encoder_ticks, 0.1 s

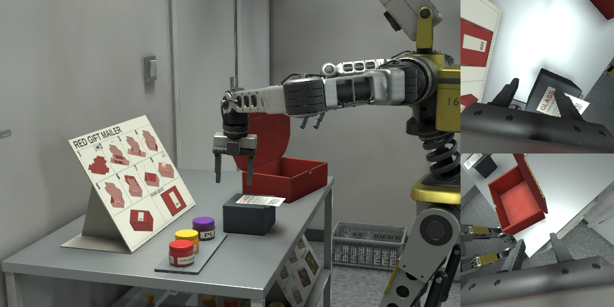R joints 88 66 -93 91 122 -66 -53, 479 -254 995, 10 59 -80, 95 -30 -11, 50. L joints 88 68 -96 101 87 -77 -34, 447 339 938, 8 -4 -100, -93 -37 -6, 72. Torso joints 439. Base. Camera -384 1809 1355, 49 -85 -20, -87 -49 -2
3045,2793,995,3087,3431,1301,1446,50,3046,2817,958,3200,3035,1168,1657,72,439,0,0,2048

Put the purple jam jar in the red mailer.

3022,2749,1022,2944,3565,1242,1197,50,3043,2852,962,3120,3061,1142,1398,72,439,0,0,2048
